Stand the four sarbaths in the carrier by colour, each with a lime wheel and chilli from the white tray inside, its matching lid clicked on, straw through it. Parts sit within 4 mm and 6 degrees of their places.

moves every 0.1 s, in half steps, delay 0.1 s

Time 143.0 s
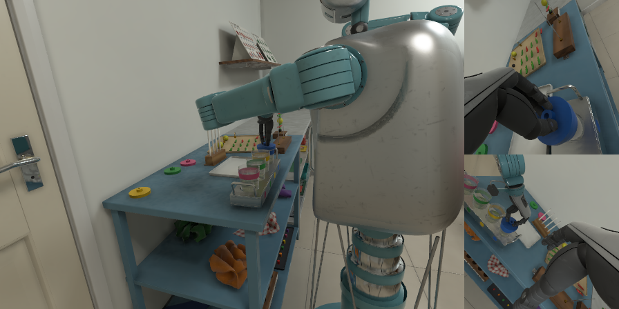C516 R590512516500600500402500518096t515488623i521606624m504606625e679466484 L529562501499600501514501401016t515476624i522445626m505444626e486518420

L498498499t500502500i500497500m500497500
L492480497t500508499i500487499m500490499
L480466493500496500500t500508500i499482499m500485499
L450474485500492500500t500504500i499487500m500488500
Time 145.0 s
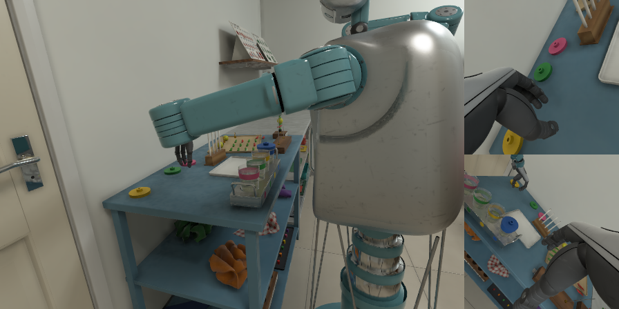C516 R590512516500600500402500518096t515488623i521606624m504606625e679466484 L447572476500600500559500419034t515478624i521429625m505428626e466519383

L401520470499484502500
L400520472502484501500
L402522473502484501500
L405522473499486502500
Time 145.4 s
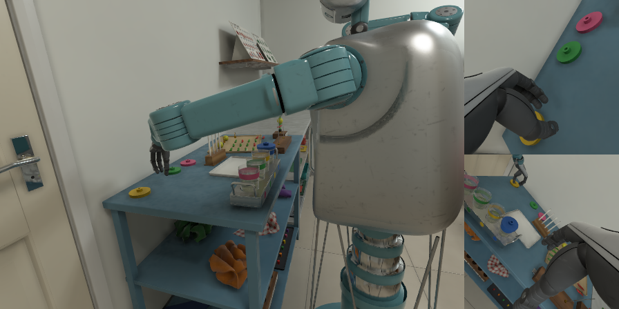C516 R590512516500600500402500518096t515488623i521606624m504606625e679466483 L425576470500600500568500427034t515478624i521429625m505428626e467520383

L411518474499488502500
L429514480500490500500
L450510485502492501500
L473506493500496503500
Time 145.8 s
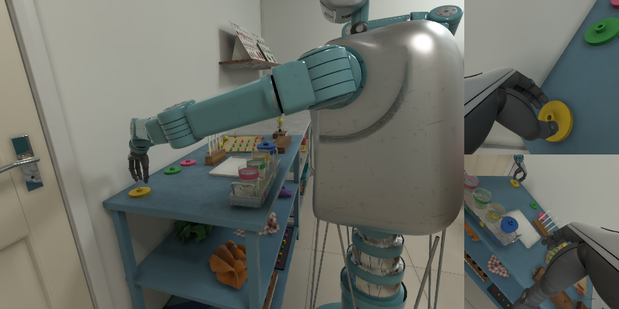C516 R590512516500600500402500518096t515488623i521606624m504606625e679466483 L408580465501600500574499432034t515478624i521429625m505428626e469521390

hold
L499500502
hold
L500504500t500501500i500499500
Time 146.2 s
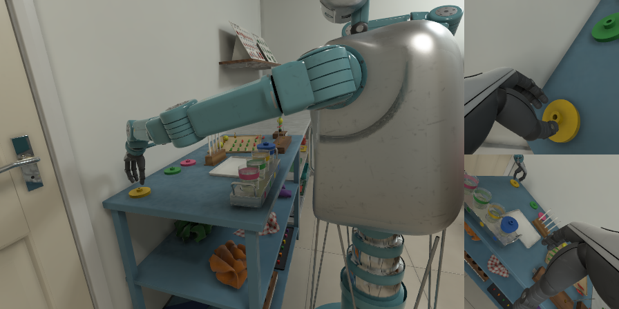C516 R590512516500600500402500518096t515488623i521606624m504606625e679466483 L406581464500600500574500433034t515478624i521429625m505428626e470521393

L501520498
L501536498
L501536498
L500526500
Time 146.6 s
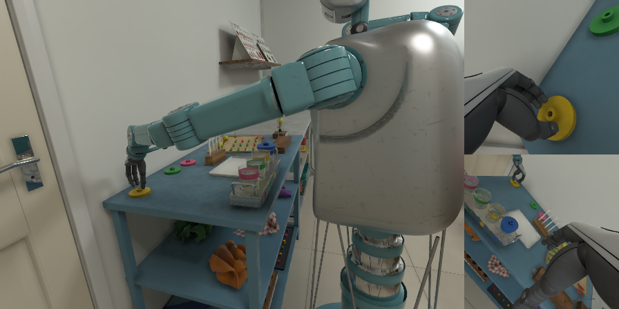C516 R590512516500600500402500518096t515488623i521606624m504606625e679466484 L406586464500600500574500433036t515479624i521428625m505428626e471523394

L502514501
hold
hold
Lt500498500i500503500m500503500
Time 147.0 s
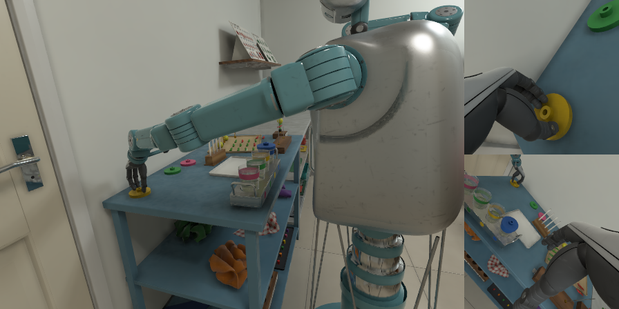C516 R590512516500600500402500518096t515488623i521606624m504606625e679466484 L406588464500600500574500433036t515479624i521428625m505428626e472525395

Lt500495500i500505500m500506500
Li500505500
Lt500496500i500505500m500506500
Lt500496500i500506500m500506500
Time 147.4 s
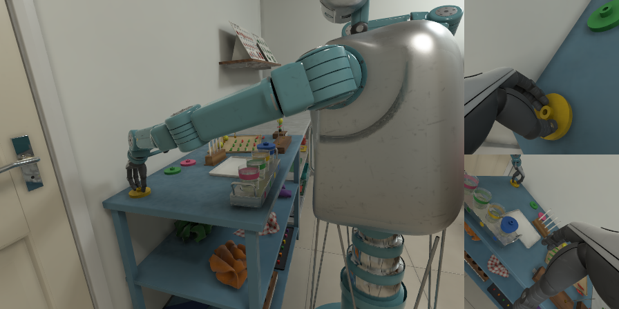C516 R590512516500600500402500518096t515488623i521606624m504606625e679466484 L406588464500600500574500433027t515475624i521432626m505434626e472525395

Lm500506500
Lt500496500i500506500m500506500
Lt500496500i500506500m500506500
Lt500501500i500506500m500501499
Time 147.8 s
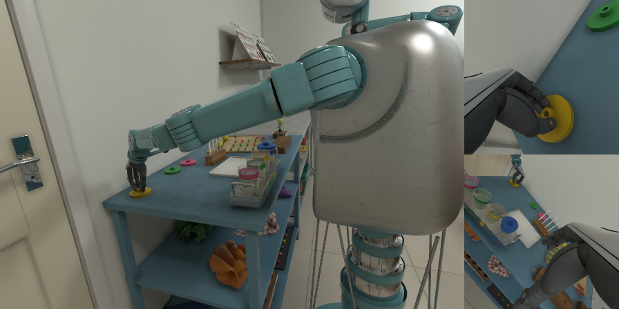C516 R590512516500600500402500518096t515488623i521606624m504606625e679466484 L406588464500600500574500433017t515472624i521439626m505440626e472524395

Lt500501500i500506500
Lt500496499i500502499m500503499
Lt501488498i500504498m500505499
Lt501487497
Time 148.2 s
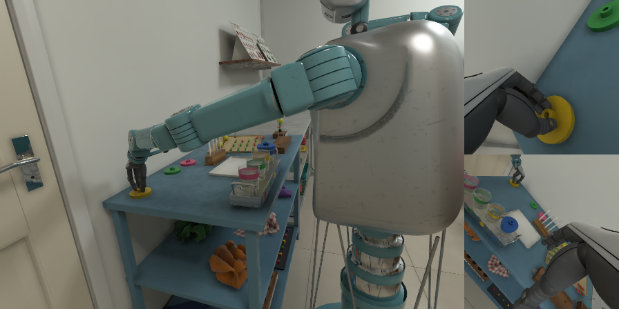C516 R590512516500600500402500518096t515488623i521606624m504606625e679466484 L406588464500600500574500433015t515473625i521443626m505442625e472524395

Lt501490498
L500498500t500490497i499506498m500505498
L504484501t500488497i499507498m500506498
L513468502500502500500e483482471
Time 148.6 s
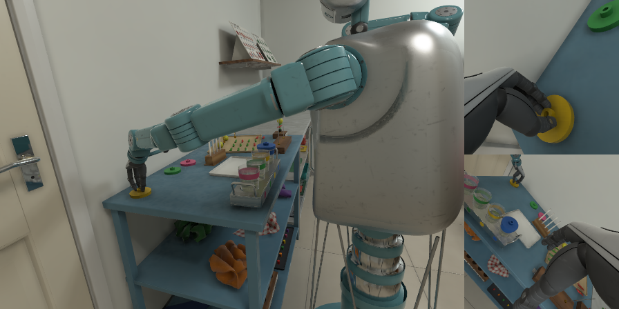C516 R590512516500600500402500518096t515488623i521606624m504606625e679466484 L407588464500600500574500433013t516471624i521442625m504442626e471524395

L540458506500506500500
L570456508500510500500m500506497
L591458510501512498500
L601462512500514497500t500486496i499508497m500507497
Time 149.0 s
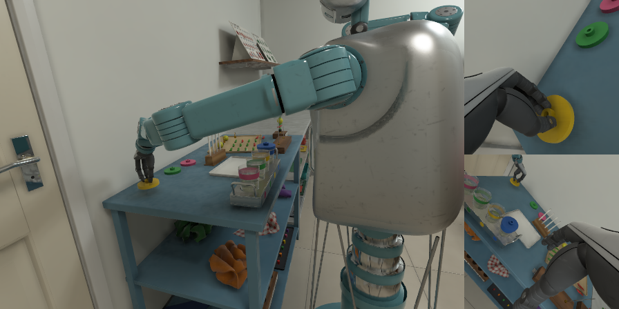C516 R590512516500600500402500518096t515488623i521606624m504606625e679466484 L417579465499600500571501429013t516471624i521443626m504442626e467521385

L605464514498516499500t500484495i499509496m501507497
L606466515498516499500
L606468515500516497500e496488488
L606470515501518498500e497486493
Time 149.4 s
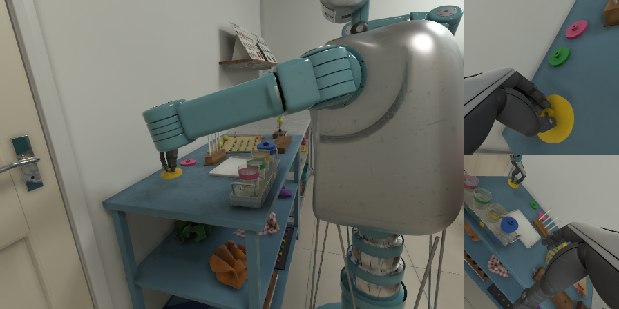C516 R590512516500600500402500518096t515488623i521606624m504606625e679466484 L439571468499600500563500422013t516470624i521443625m504442626e465519377

L606470515500518500500
L607470514498518499500
L606470515500518497500
L606470515500518497500
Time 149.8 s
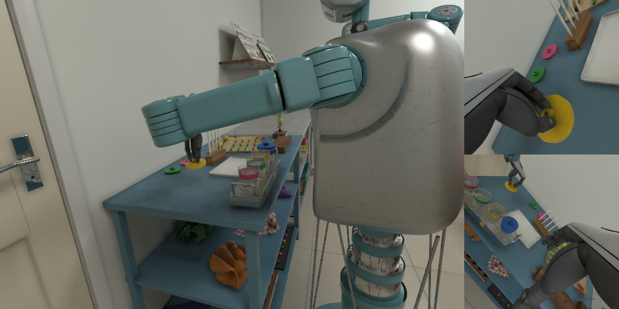C516 R590512516500600500402500518096t515488623i521606624m504606625e679466484 L462565472499600500552500414013t516470624i521443625m504442626e465517377

L605470514500518500500
L606468515500518500500t500487496i500506498e504486537
L606470515498518499500t500488497m500506497
L605472514498518499500t500489497i500505499
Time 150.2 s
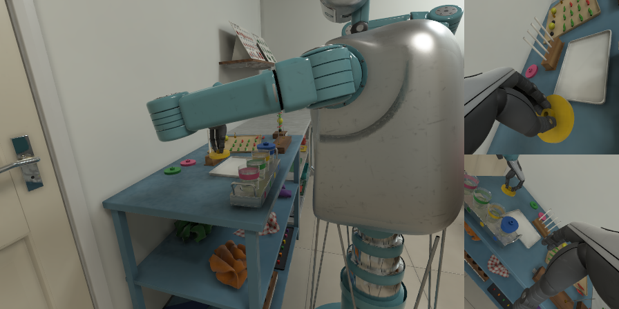C516 R590512516500600500402500518096t515488623i521606624m504606625e679466484 L488557475499600500539500408013t516471624i521443625m504442626e466515386

L605476514501516498500t500488497
L606480515501514498500t500487496i499506498m500507497
L605490514500514500500t500486496i499507497
L597502514498514499500t500485496i499508497e528498561
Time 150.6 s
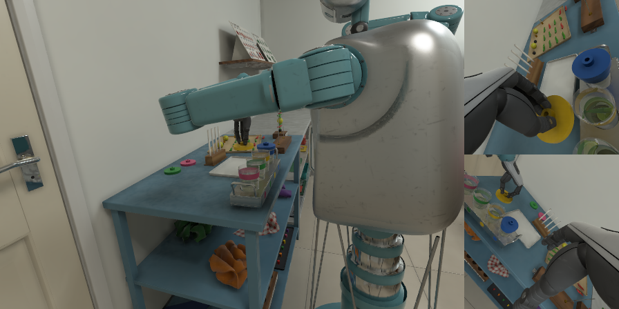C516 R590512516500600500402500518096t515488623i521606624m504606625e679466484 L508553478500600501529501404013t516471624i521443625m504442626e469514395

L572518509498510499500i500508497m501508496
L541528504500506500500t500484495
L516524501
hold
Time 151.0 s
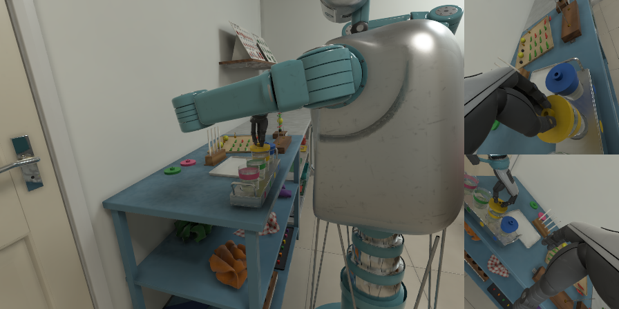C516 R590512516500600500402500518096t515488623i521606624m504606625e679466484 L521557480500600500523500403012t516470624i521443625m504442625e474516404

hold
L500500500
hold
L500508503500500497500
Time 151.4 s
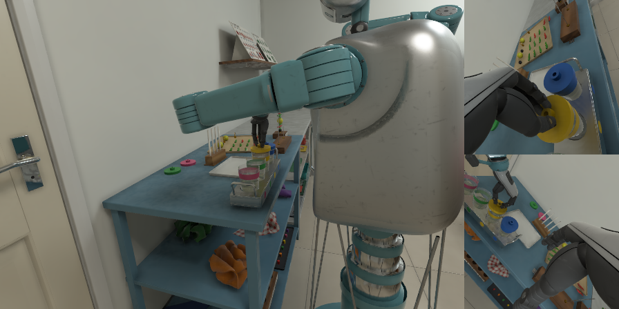C516 R590512516500600500402500518096t515488623i521606624m504606625e679466484 L521558480500600500523500403012t516470624i521443625m504442625e474517405

L501516506499500494500
L500518503
L500518500
L500512500
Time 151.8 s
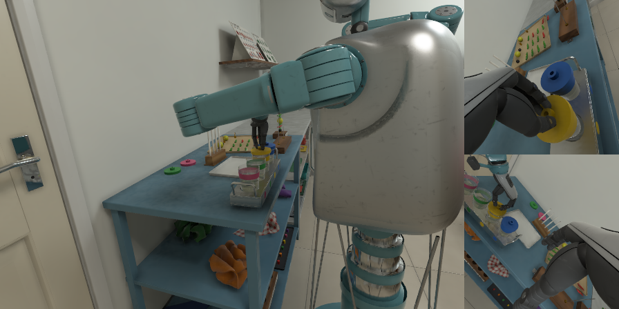C516 R590512516500600500402500518096t515488623i521606624m504606625e679466484 L522561480502600500523499403012t516470624i521443625m504442625e474519404

hold
hold
hold
L497510500
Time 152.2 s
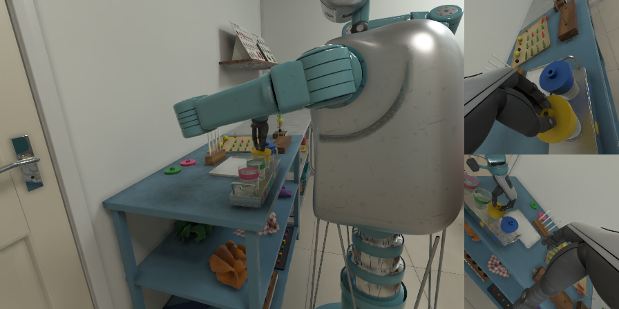C516 R590512516500600500402500518096t515488623i521606624m504606625e679466484 L522561480502600500523499403012t516470624i521443625m504443625e474519404

L500518500
L498524499
L497528500
L497528500t501483496i499508497m500505499
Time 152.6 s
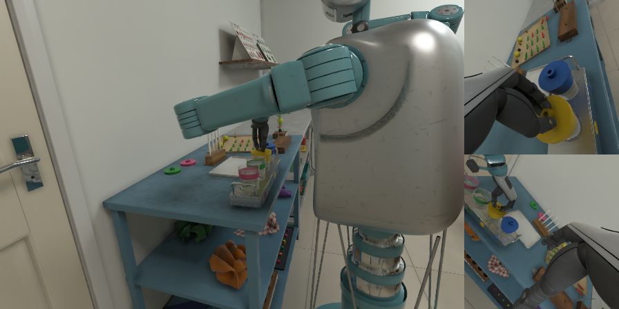C516 R590512515500600500402500518096t515488623i521606624m504606625e679466484 L522562480502600500523500403012t515471624i521444625m504443624e475520404

L497526500
L497514500
L497500500
L497492500
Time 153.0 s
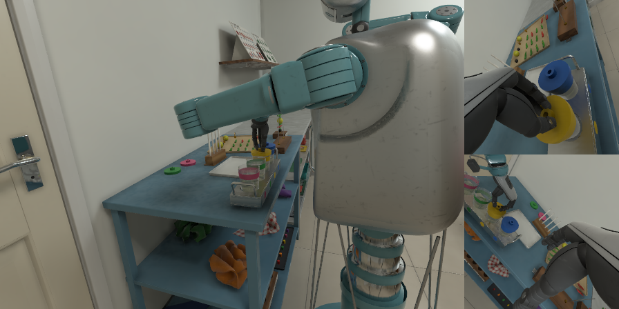C516 R590512516500600500402500518096t515488623i521606624m504606625e679466484 L522562481503600499523499403012t515471625i521444625m503443625e475520404

L498488499
L500488500t501484495i499509496m501506497
hold
hold
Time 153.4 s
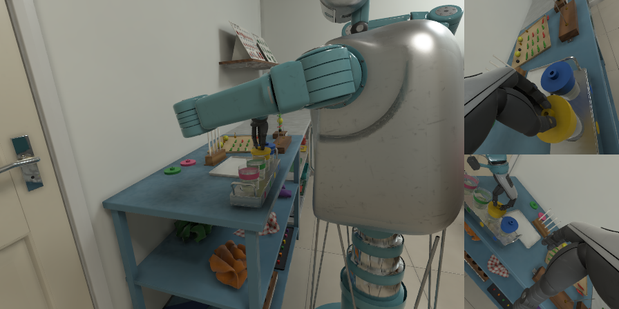C516 R590512516500600500402500518096t515488623i521606624m504606625e679466484 L522560481502600500523499403012t515470625i521443625m504442626e474519404

hold
L500492500
L500488500
L500490500
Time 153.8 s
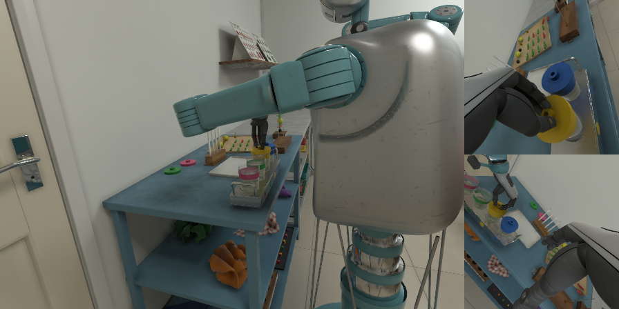C516 R590512516500600500402500518096t515488623i521606624m504606625e679466484 L522559481502600500523499403012t515470624i521443625m504442626e474519404

hold
hold
L500498500
L500500500
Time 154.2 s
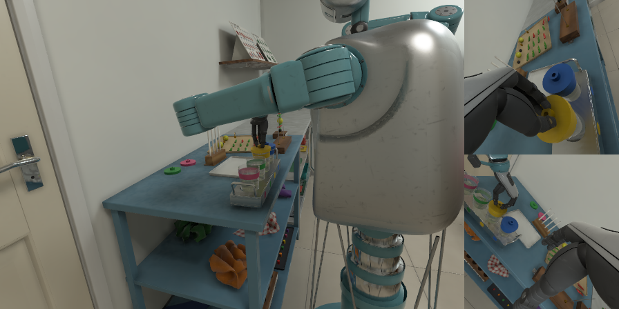C516 R590512516500600500402500518096t515488623i521606624m504606625e679466484 L522558481502600500523499403012t515470624i521443625m504442626e474518404

L501506498
L500512497e498500499
L500516497
L501516498
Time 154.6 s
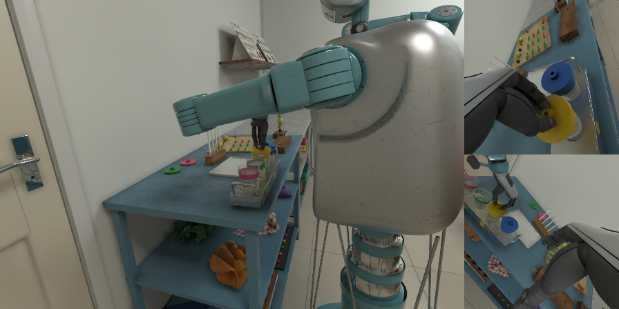C516 R590512516500600500402500518096t515488623i521606624m504606625e679466484 L521560480502600500523499403012t516470624i521443625m504442626e474518404

hold
hold
hold
L500502500
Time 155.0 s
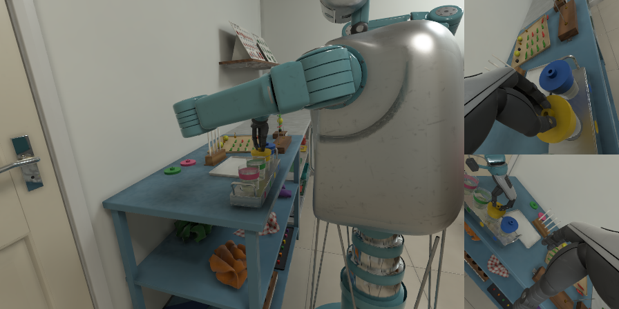C516 R590512516500600500402500518096t515488623i521606624m504606625e679466484 L522561480502600500523499403012t516470624i521443625m504443625e474519404

L500504500t500492498i500505499m500504499
Lt499500500i500501500m500500501
Lt500501500i500499500m500499500
Lt500502500i500498500m500498500
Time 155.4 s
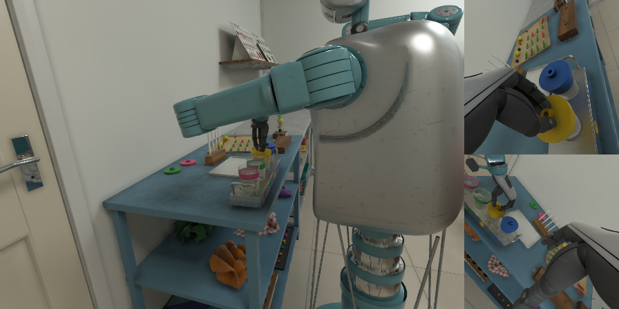C516 R590512516500600500402500518096t515488623i521606624m504606625e679466484 L522561480502600500523499403014t515472625i521443625m503442626e474519404

Lt500502500i500498500m500497500
Lt500502500i500497500m500496500
Lt500507500i500489500m500487500
Lt500508500i500486500m501485500
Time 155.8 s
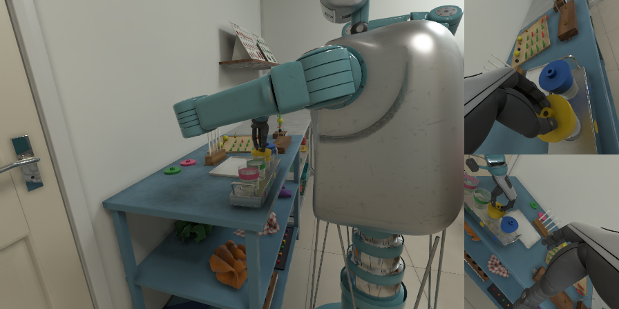C516 R590512516500600500402500518096t515488623i521606624m504606625e679466484 L522562480502600500523499403019t516474625i521440625m504440625e474519404

Lt500508500i500487500m501485500
Li500491500m501490500
Li500494500
Lt499499500i500498500m500498500
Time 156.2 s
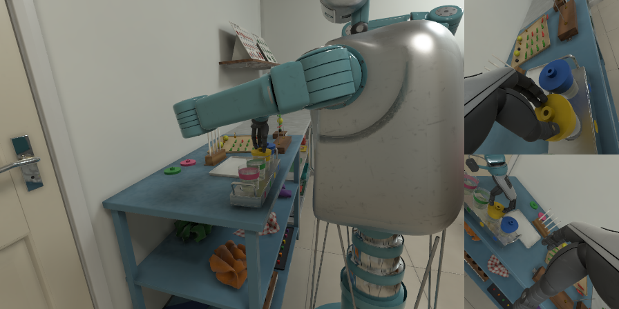C516 R590512516500600500402500518096t515488623i521606624m504606625e679466484 L522562480502600500523499403041t515481625i521426625m505424625e474519404

Lt500494499i500501500
L500500500t500489499i500505500m500502500
Lt501485497i500508499m500504500
Lt501487498i500508499
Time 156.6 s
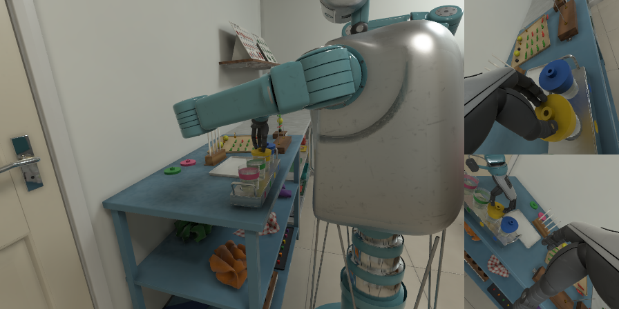C516 R590512516500600500402500518096t515488623i521606624m504606625e679466484 L522562480502600500523499403034t515475624i521427625m505424625e474519404

Li500507499m500504500
Lm500503500
Lt500501500i500500501
Lt499503501i500498501
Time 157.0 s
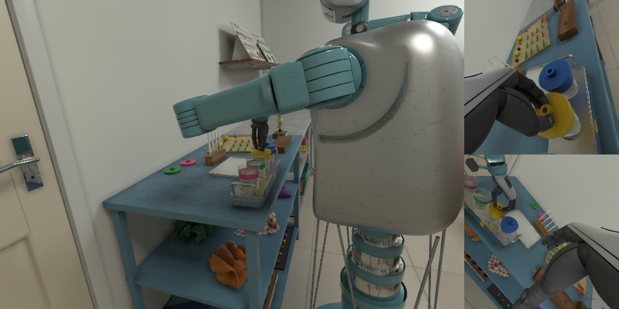C516 R590512516500600500402500518096t515488623i521606624m504606625e679466484 L522562480502600500523499403020t516466623i521434624m505429625e474519404

hold
Lt499511502i500496501
L500488500t499512501i500496500
L500470500m500499501
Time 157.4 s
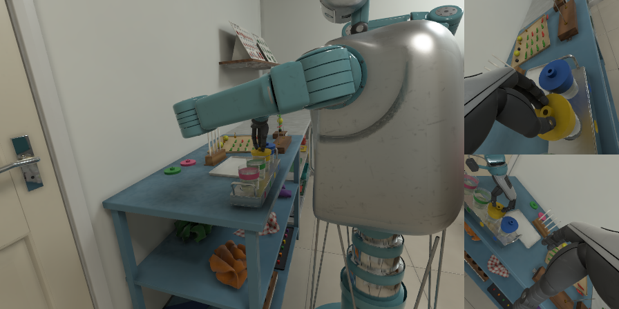C516 R590512516500600500402500518096t515488623i521606624m504606625e679466484 L522561480502600500523499403028t515473624i521431625m505429625e474519404

L500460500t500503500
L500460500
L500470500
L500486500
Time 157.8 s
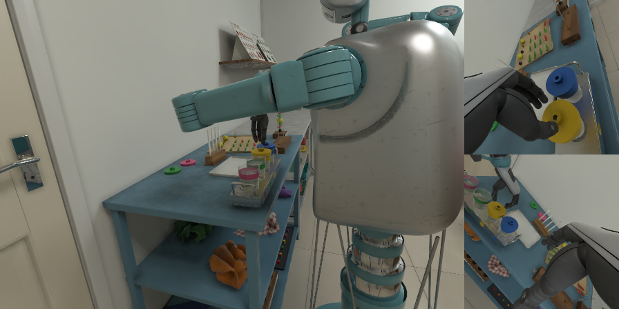C516 R590512516500600500402500518096t515488623i521606624m504606625e679466484 L522553480502600500523499403035t515479624i521429625m505428626e474515405

hold
L500500500
hold
B500499503
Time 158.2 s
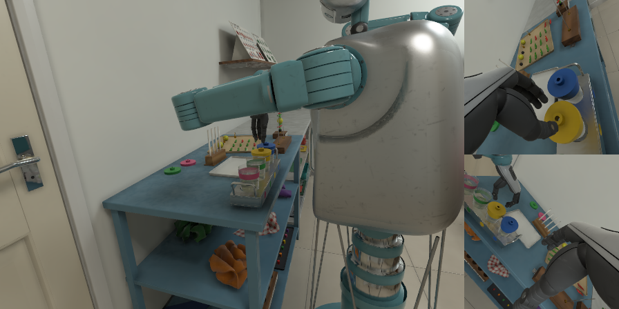C516 R590512516500600500402500518096t515488623i521606624m504606625e679466484 L522552480502600500523499403035t515478624i521429625m505428626e474514405

B500498511
B500497523
B500496536
B501495547
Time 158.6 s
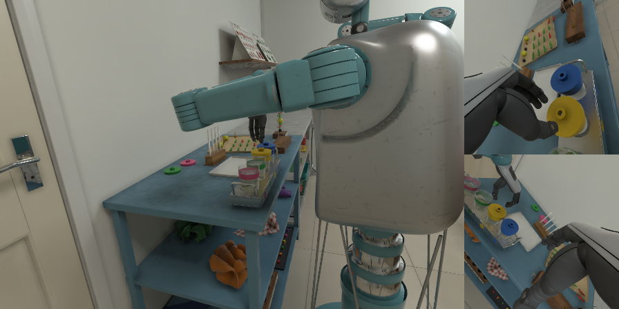C516 R583512516500600500401500511096t515488623i521606624m504606625e674466490 L517552476502600500529499404035t515478624i521429625m505428626e475514398

B501493556
B501492563
B501492568
B501491572
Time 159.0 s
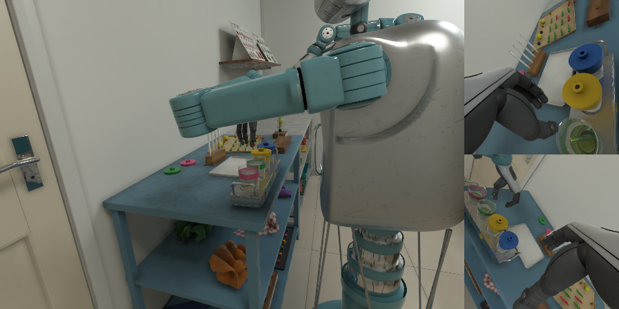C516 R566512516500600500400500495096t515488623i521606624m504606625e662466503 L508552465502600500545499411035t515478624i521429625m505428626e477514384

B501491574
B501491574
B500492571
B500492566
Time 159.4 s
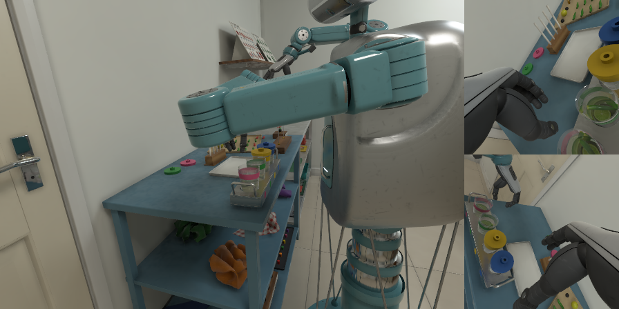C516 R542512510500600500404500472096t515488623i521606624m504606625e639466519 L497553448502600501564499423035t515478624i521429625m505428626e487514362

B501493559
B501494551
B500495541
B500496530
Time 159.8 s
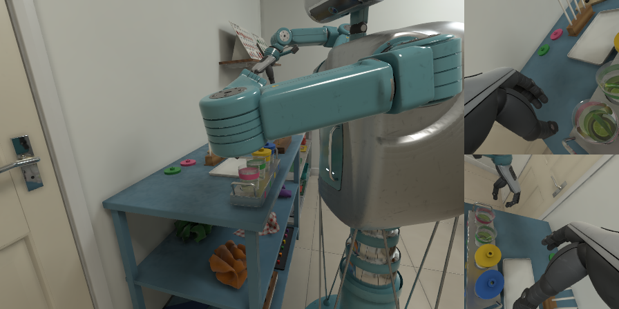C516 R526512502500600500410500455096t515488623i521606624m504606625e618466529 L492553433502600501576499436035t515478624i521429625m505428626e498514345

B500498518
B500499507
hold
hold
